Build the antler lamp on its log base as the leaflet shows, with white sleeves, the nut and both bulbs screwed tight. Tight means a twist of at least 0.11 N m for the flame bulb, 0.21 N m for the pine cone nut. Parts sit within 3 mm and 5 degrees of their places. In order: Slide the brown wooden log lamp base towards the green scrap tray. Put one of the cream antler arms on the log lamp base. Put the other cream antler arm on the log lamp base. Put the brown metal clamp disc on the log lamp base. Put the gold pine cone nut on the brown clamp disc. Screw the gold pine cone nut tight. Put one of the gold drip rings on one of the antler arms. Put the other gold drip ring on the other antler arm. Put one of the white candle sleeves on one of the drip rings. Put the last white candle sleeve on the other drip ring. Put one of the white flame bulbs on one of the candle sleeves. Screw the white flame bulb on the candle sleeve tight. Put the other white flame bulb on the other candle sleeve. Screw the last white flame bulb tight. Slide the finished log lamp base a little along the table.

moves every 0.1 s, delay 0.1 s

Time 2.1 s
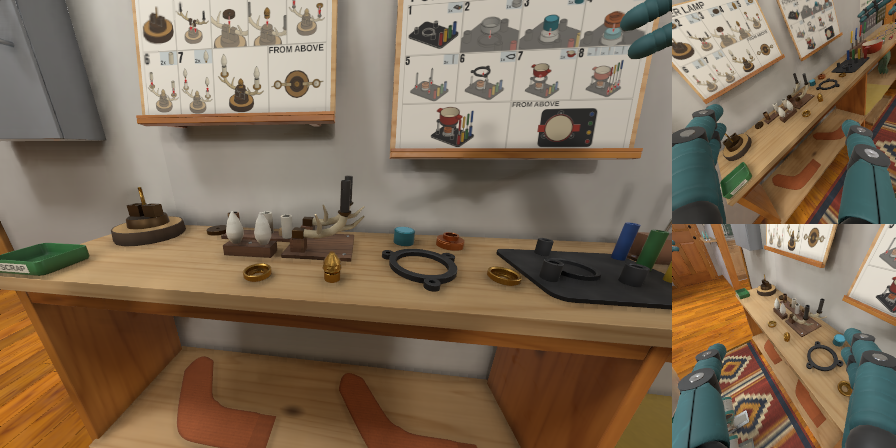C518 R551480285430542558564499577126t500425646i512574647m488574647e626511214 L401479270565521573562541433126t500575645i512426647m488426647e387532203 E515518

hold
R500495499501500500500e505489494 L500496499e500500506
R499485498e510470485 L500488498502500500500e499497516
R499476497502500499500e511456479 L499480498e499491521
R500475498e506455478 L499478498501500500500e498486521
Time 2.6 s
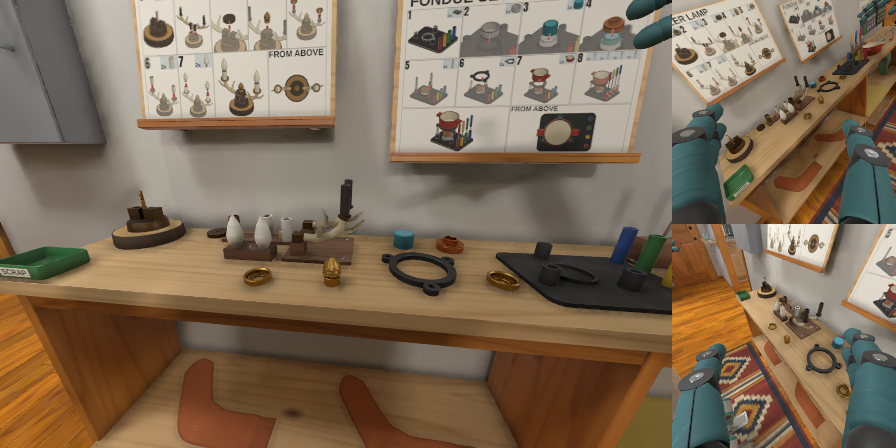C518 R551478284431541559564496577126t500425646i512574647m488574647e629505209 L400479268565519574562542434126t500575645i512426647m488426647e387536208 E515518

R500481500e502461479 L500481500e498485519
R501493503498500501500e500473483 L501488502498500500500e498489515
R502503504497500501500e501485489 L501497503497500500500e498494510
Re502495496 L501502503e499499505
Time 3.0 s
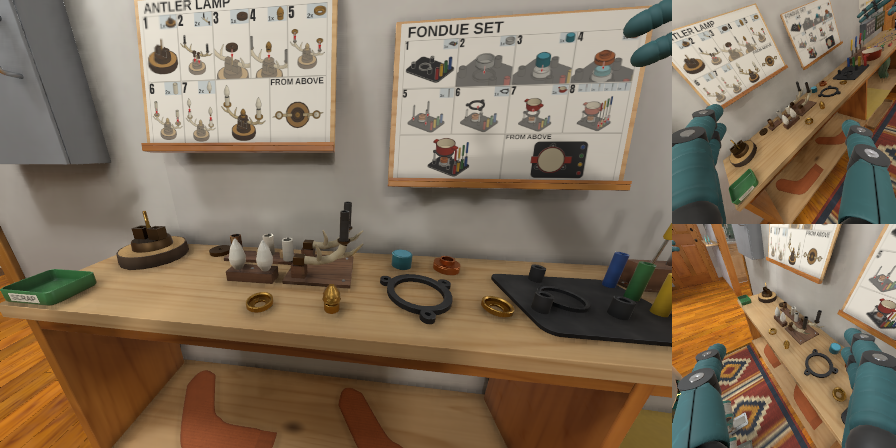C518 R551484284430541558563498577126t500425646i512574647m488574647e629502201 L400484268565520573562541433126t500575645i512426647m488426647e386541214 E515518

R500502501
hold
hold
hold
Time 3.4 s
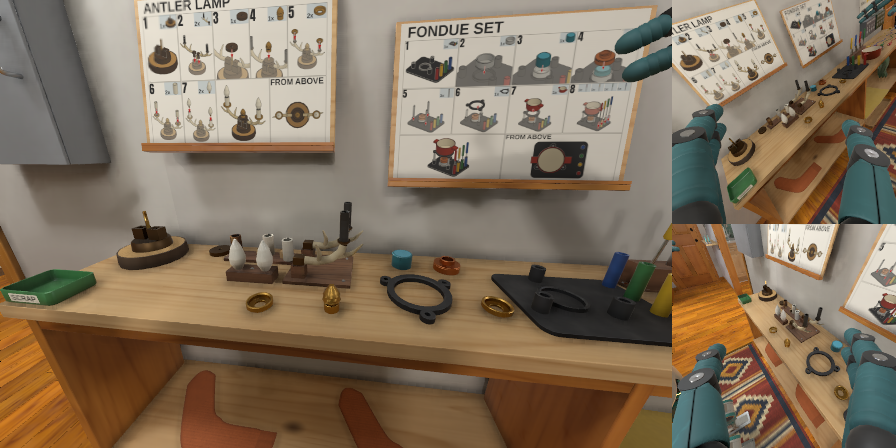C518 R551484284430542558564499577126t500425646i512574647m488574647e630502201 L400483269565520573562541433126t500575645i512426647m488426647e386540214 E515518

B500501500
B501504501
B501507501
B501509501
B502512502
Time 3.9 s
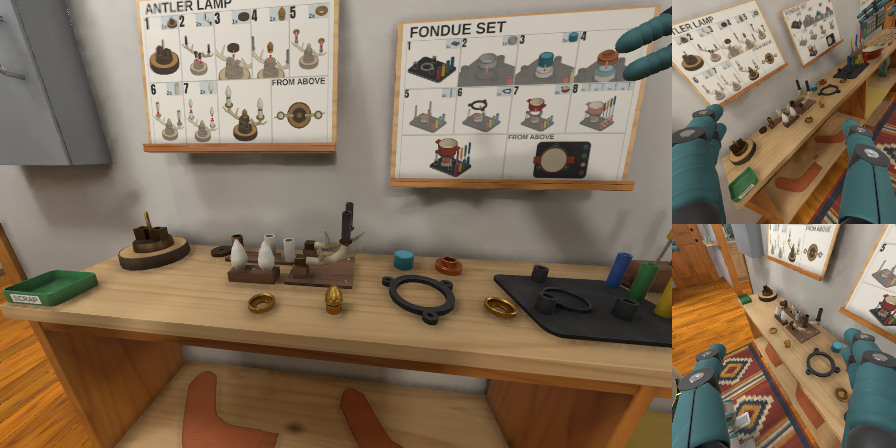C518 R551484284430541558564499577126t500425646i512574647m488574647e630502201 L400483269565520573562541433126t500575645i512426647m488426647e386540215 E515518

B502514502
B502516502
B503519503
B503521504
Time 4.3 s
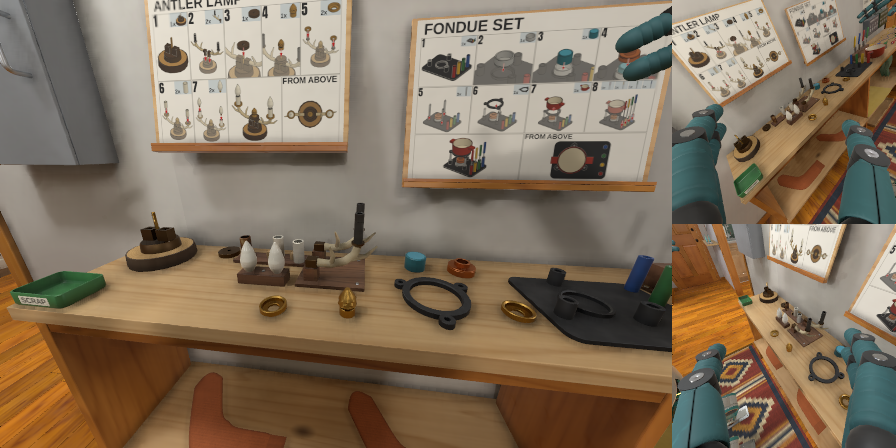C518 R551484284430541558564499577126t500425646i512574647m488574647e629502202 L400483269565520573562541433126t500575645i512426647m488426647e385540215 E515518

B503523504
B504525504
B504527504
B504529504
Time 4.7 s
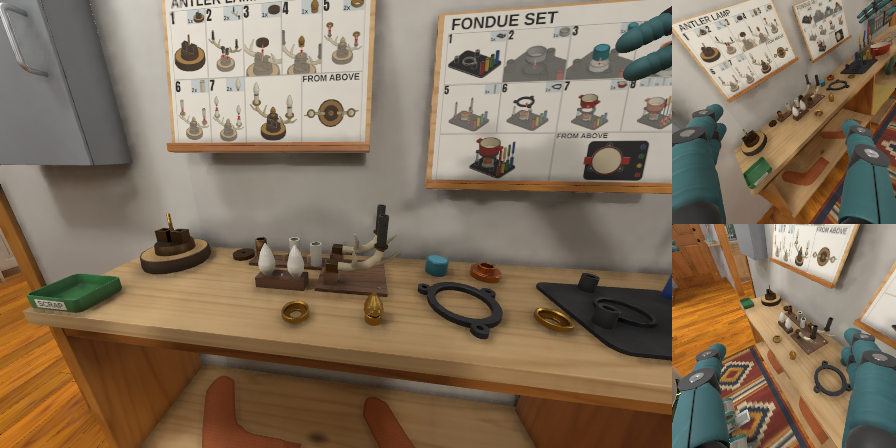C518 R551484284430541558564499577126t500425646i512574647m488574647e628502202 L400483269565520573562541433126t500575645i512426647m488426647e384540215 E515518

B504531505
B505533505
B505534505
B505535505
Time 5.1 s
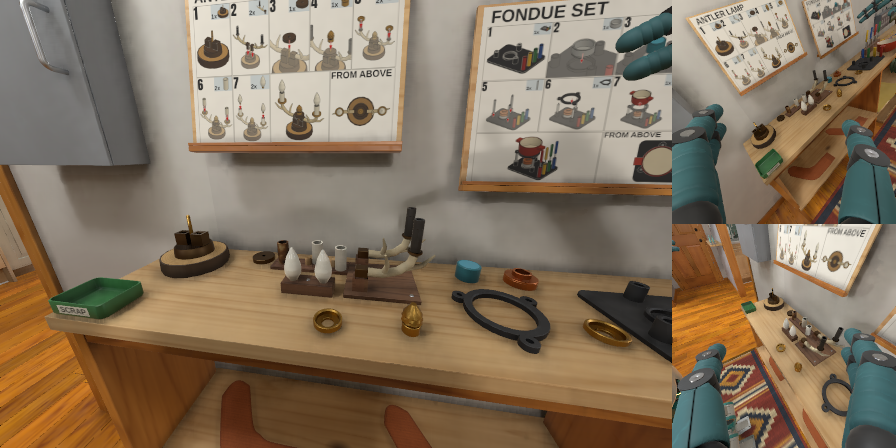C518 R551484284430541558564499577126t500425646i512574647m488574647e630502201 L400483269565520573562541433126t500575645i512426647m488426647e386540215 E515518

B505537506
B505538506
B505538506
B506539506
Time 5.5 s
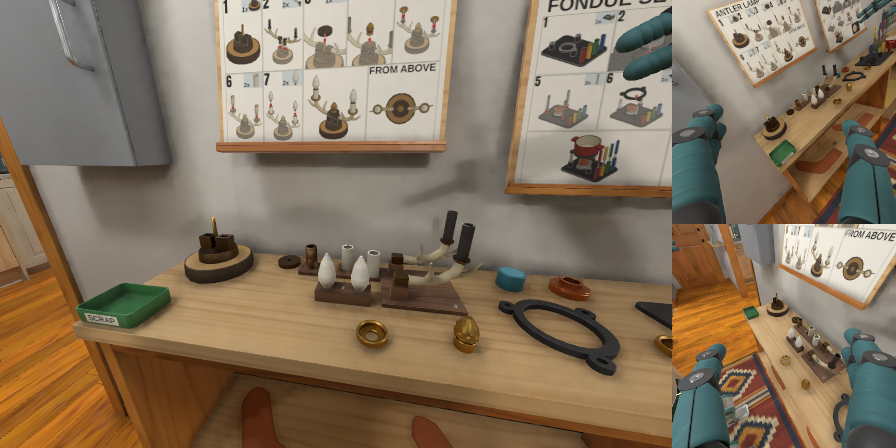C518 R551484284430541558564499577126t500425646i512574647m488574647e628502202 L400483269565520573562541433126t500575645i512426647m488426647e384540215 E515518

B506539506
B506540506
B506540506
B505540506
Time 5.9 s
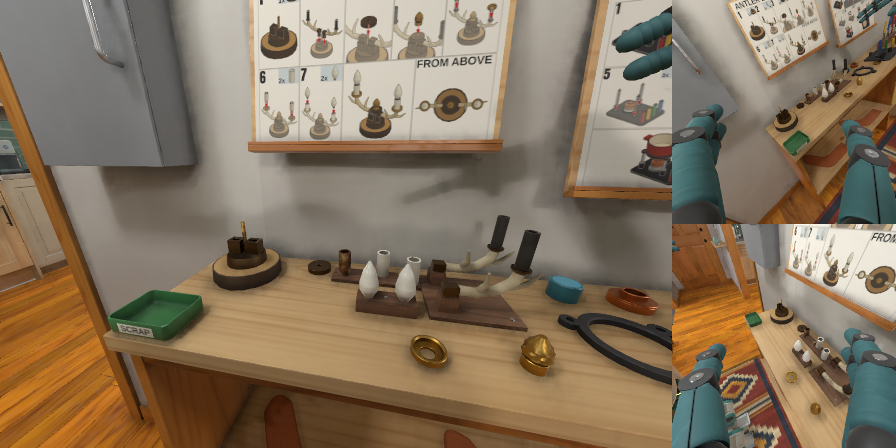C518 R551484284430541558564499577126t500425646i512574647m488574647e630502201 L400483269565520573562541433126t500575645i512426647m488426647e386540214 E515518

B505541507
B506540507
B506540506
B506539506
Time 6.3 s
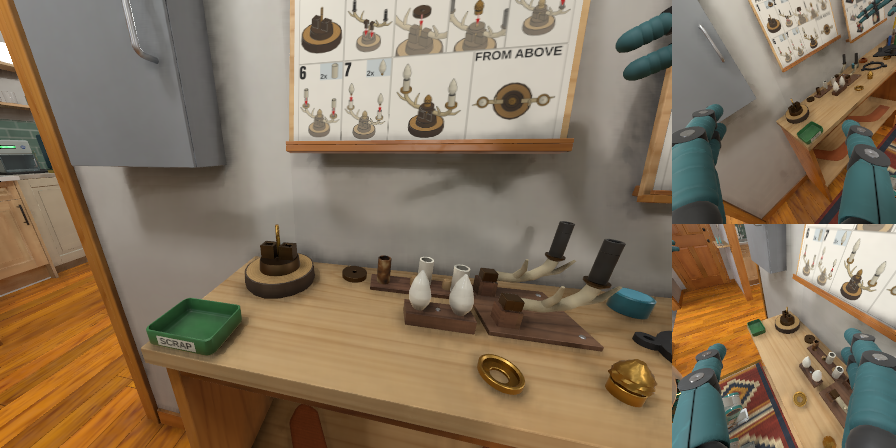C518 R551484284430542558564499577126t500425646i512574647m488574647e628502202 L400483269565520573562541433126t500575645i512426647m488426647e384540215 E515518

B505538506
B505537506
B505536505
B505535505
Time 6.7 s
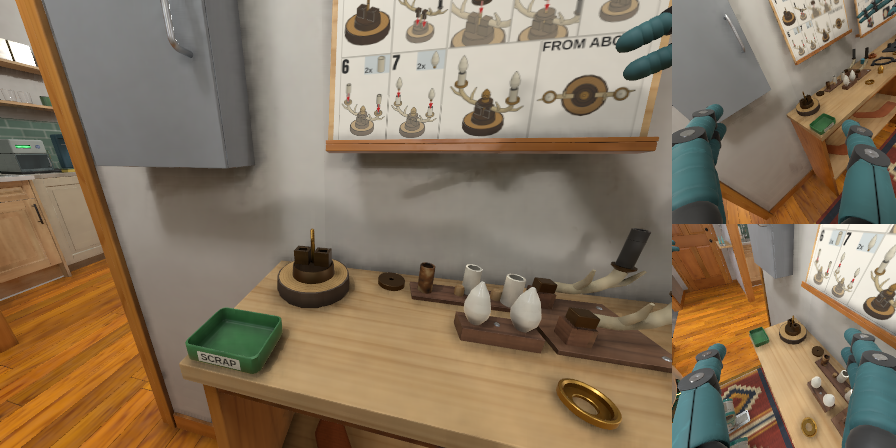C518 R551484284430542558564499577126t500425646i512574647m488574647e630502201 L400483269565520573562541433126t500575645i512426647m488426647e386540214 E515518

B505533505
B505532505
B504530505
B504528505
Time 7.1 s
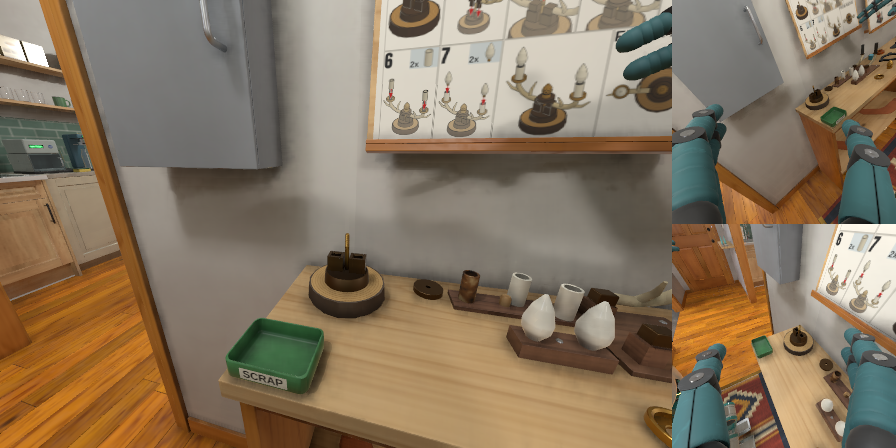C518 R551484284430542558564499577126t500425646i512574647m488574647e628502202 L400483269565520573562541433126t500575645i512426647m488426647e384540215 E515518

B504526504
B503525503
B503523503
B503521503
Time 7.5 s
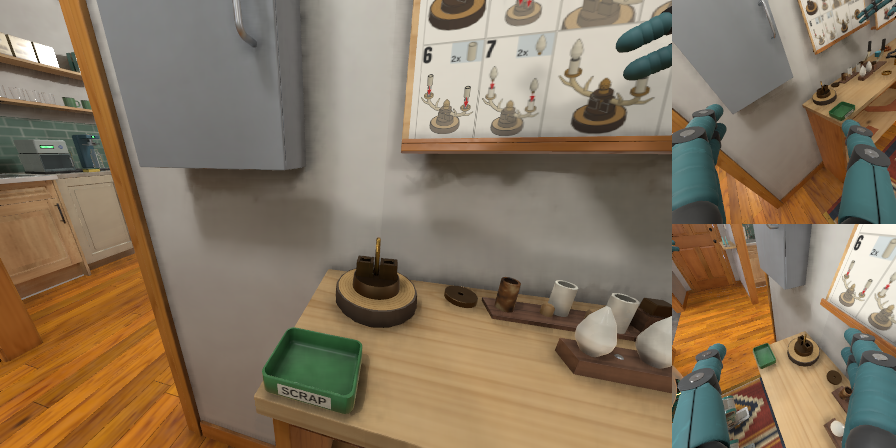C518 R551484284430542558564499577126t500425646i512574647m488574647e630501201 L400483269565520573562541433126t500575645i512426647m488426647e386540214 E515518

B503518503
B502516503
B502513502
B502511502
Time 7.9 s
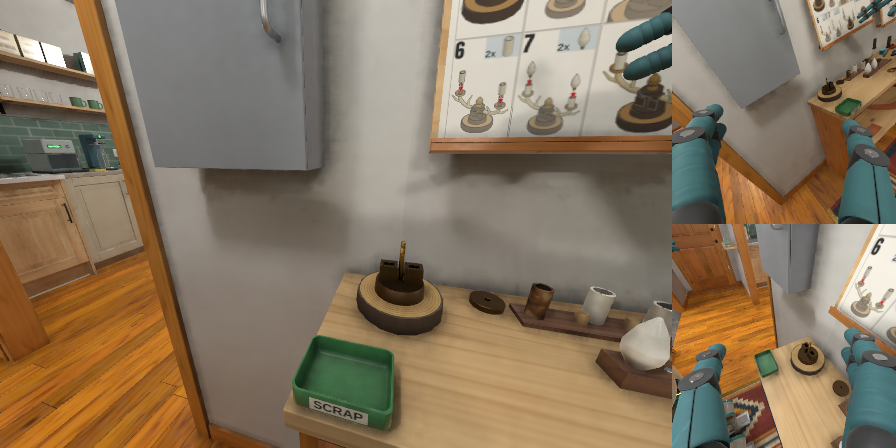C518 R551484284430542558564499577126t500425646i512574647m488574647e630501201 L400483269565520573562541433126t500575645i512426647m488426647e386540214 E515518

B501508501
B501506501
hold
hold
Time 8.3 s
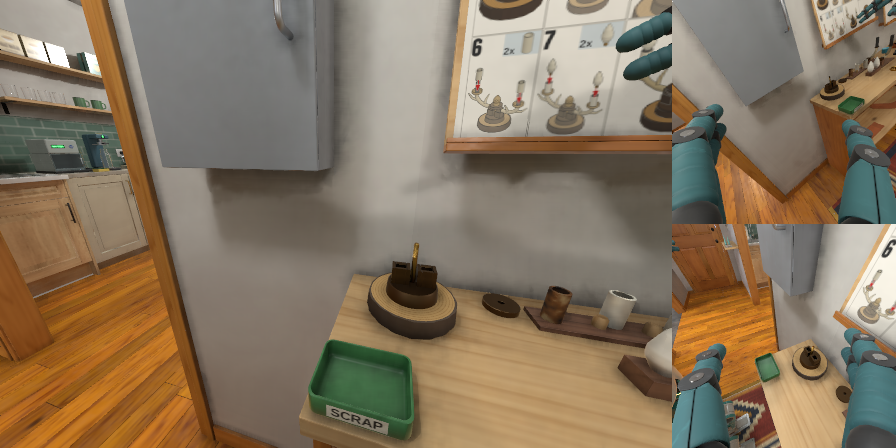C518 R551484284430542558564499577126t500425646i512574647m488574647e630501201 L400483269565520573562541433126t500575645i512426647m488426647e386540215 E515518

hold
hold
hold
hold
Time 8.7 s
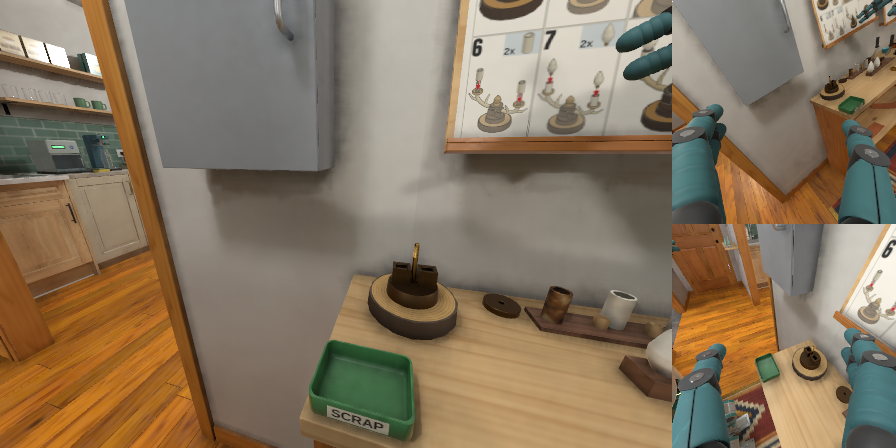C518 R551484284430541558564499577126t500425646i512574647m488574647e630501201 L400483269565520573562541433126t500575645i512426647m488426647e386540215 E515518

E493501
E472504
E439509
E406514
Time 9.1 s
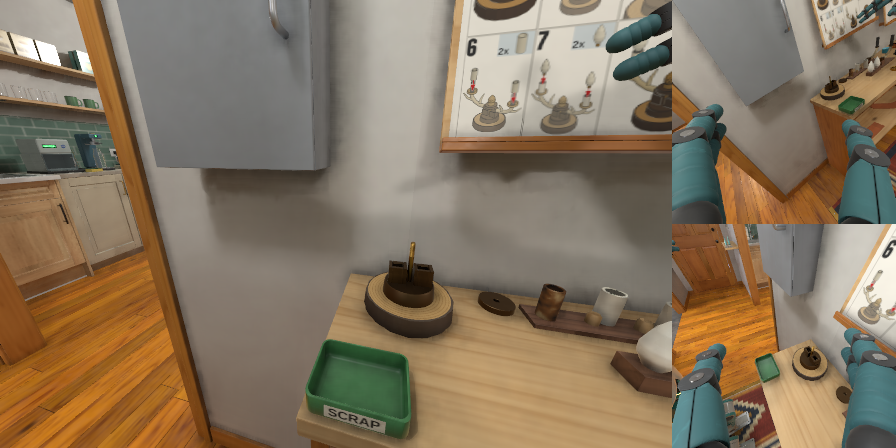C519 R549484286428542556561499579126t500425646i512574647m488574647e631501206 L399483265563520575565541435126t500575645i512426647m488426647e386540211 E513518

E383518
E376519
E386518
E413513
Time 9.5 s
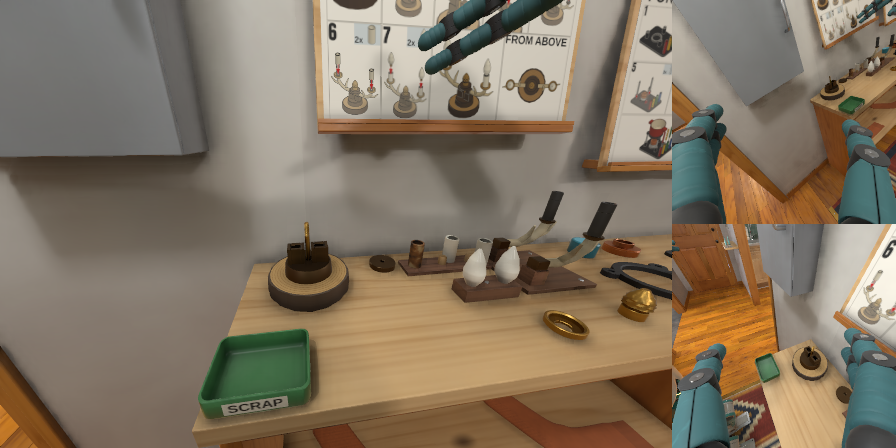C523 R518482300411542520521499598126t500425646i512574647m488574647e626500263 L391481217524520595586541469126t500575645i512426647m488426647e404539162 E488522

hold
hold
hold
hold
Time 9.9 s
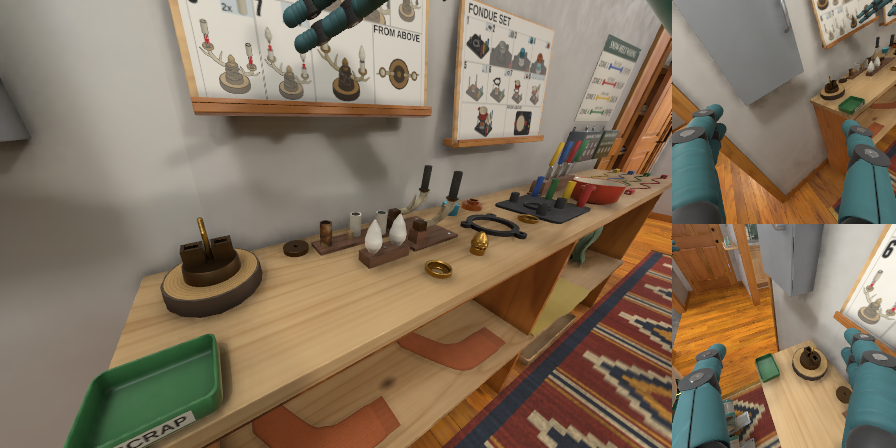C525 R495481301409542493492499600126t500425646i512574647m488574647e610499297 L398480185495520598591541496126t500575645i512426647m488426647e426537136 E471525

hold
hold
hold
R497504501500502499500t500506500i500494500m500494500
R493509503500504498500t500512500i500488500m500488500
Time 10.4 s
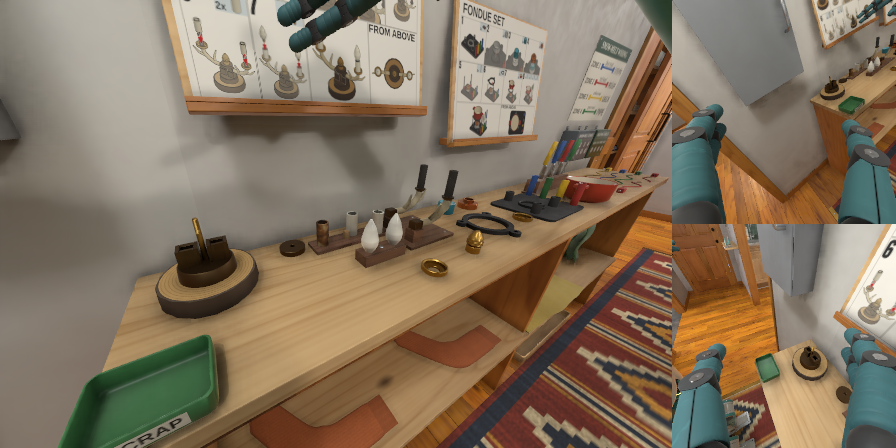C525 R495481301409542493491499600126t500425646i512573647m488573647e609499298 L399480184495520598591541497126t500575645i512426647m488426647e427537136 E471525

R487517506500508497500t500511500i500489500m500489500
R482524509500511495500t500509499i500490499m500490499
R477531510499515493500t500507500i500489500m500489500
R474536511499518492500t500506500i500491500m500491500e470512512
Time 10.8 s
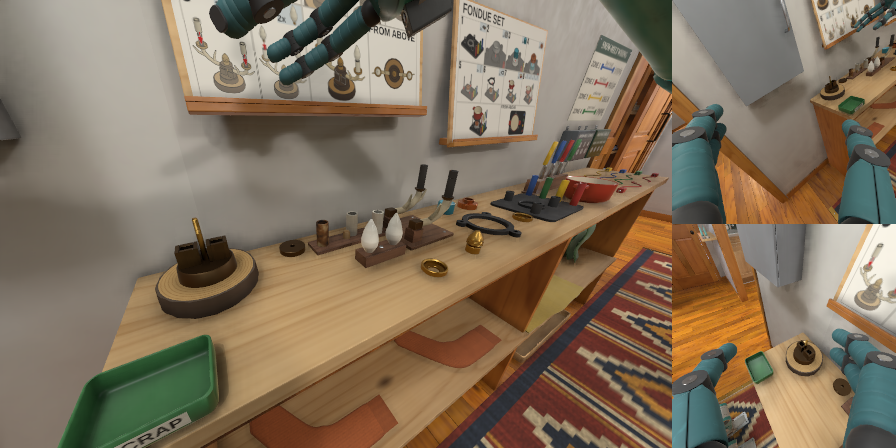C525 R487492305413549507508499600100t500440646i512557647m488557647e604498302 L399480184495520598591541497126t500575645i512426647m488426647e427537136 E471525

R473538511498520493500t500506500i500495500m500495500e461520511
R473539510498521493500t500503500i500500499m500500499
R474539508497522493500t500503501i500494500m500494500
R474537506497524494500t500499500i500499500m500499500
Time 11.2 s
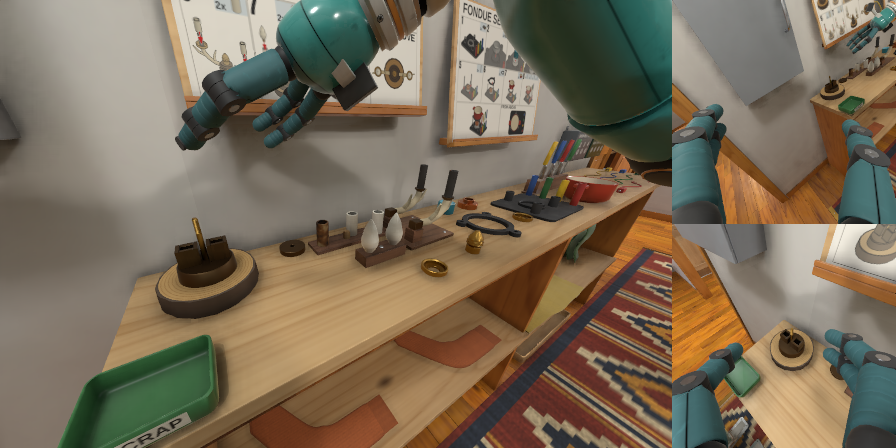C525 R477506310422557527533500594091t500445646i512553646m488553646e591505305 L399480184495520598591541497126t500575645i512426647m488426647e427537136 E471525

R475537504497525494500t500503500i500496501m500496501
R476537503496525494500t500514499i500491500m500491500
R477537502496525495500t500502499i500501500m500501500
R477535501497524496500
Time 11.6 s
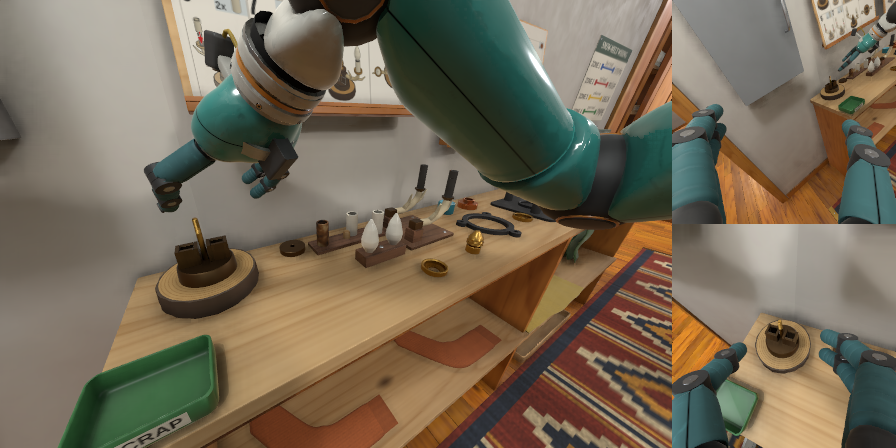C525 R466525312444565551568501573075t500453646i512545647m488546647e563518302 L399480184495520598591541497126t500575645i512426647m488426647e427537136 E471525

R480531499497522497500e457513486
R484525499497519497500
R489518499498513498500
R494511499499508499500e485510487
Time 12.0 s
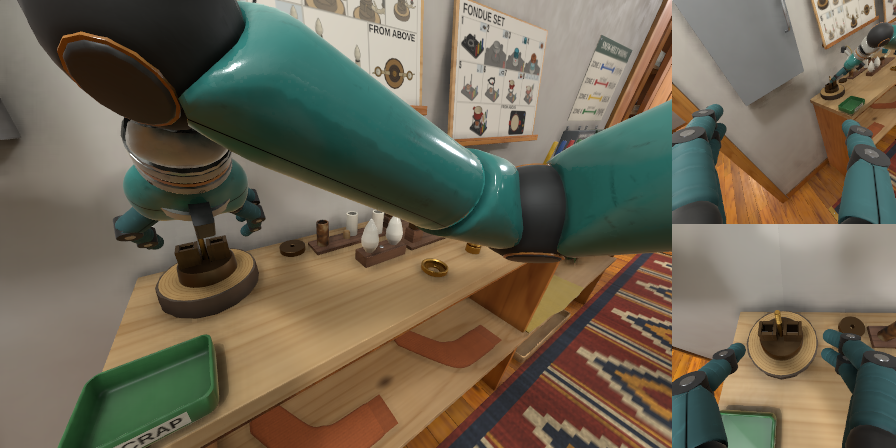C525 R459535312463569562585500552086t500448645i512551647m488551647e547523297 L399480184495520598591541497126t500575645i512426647m488426647e427537136 E471525

R498505500
R499502500500501500500
hold
hold
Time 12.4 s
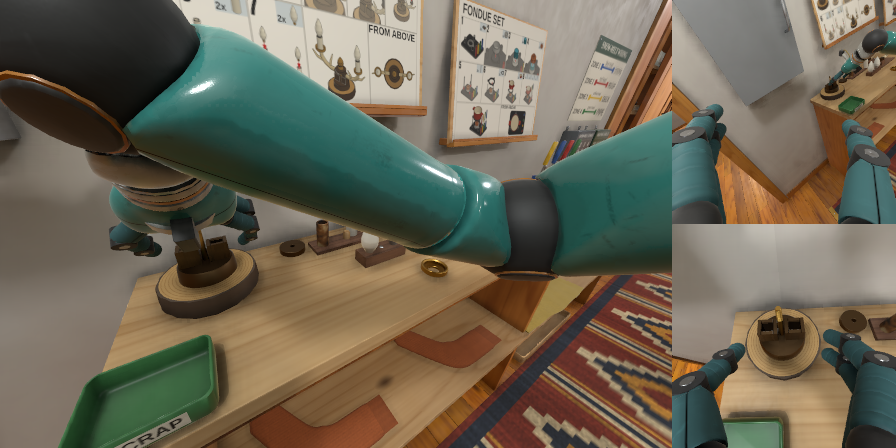C525 R458537312465569563587500549086t500448645i512551647m488551647e545525295 L399480184495520598591541497126t500575645i512426647m488426647e427537136 E471525

R499503502t500503500i500498500m500498500
R497505505t500506501i500496500m500496500e499506494
R494509509t500503500i500498500m500498500e498510490
R492511511t500506500i500495500m500495500e498507493
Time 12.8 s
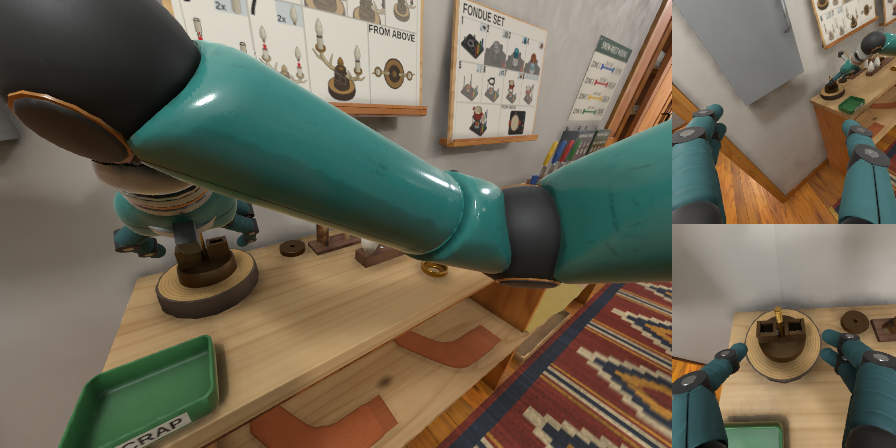C525 R458538314465570563587500549080t500451646i512549647m488549647e545526294 L399480184495520598591541497126t500575645i512426647m488426647e427537136 E471525

R492512513t500499500i500500499m500500499
R492511512i500501500m500501500
R493510510i500502500m500502500
R495508507
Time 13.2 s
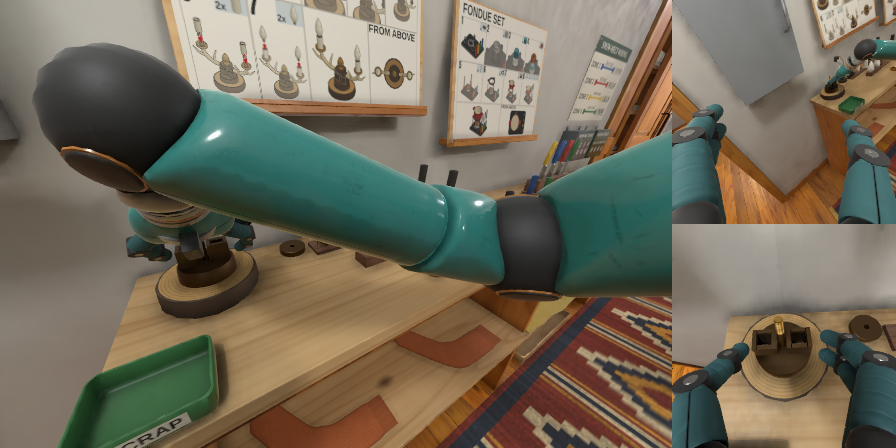C525 R454544319465570563587500549080t500451646i512548647m488548647e544527292 L399480184495520598591541497126t500575645i512426647m488426647e427537136 E471525

R497505505
R498503503
hold
R499500500
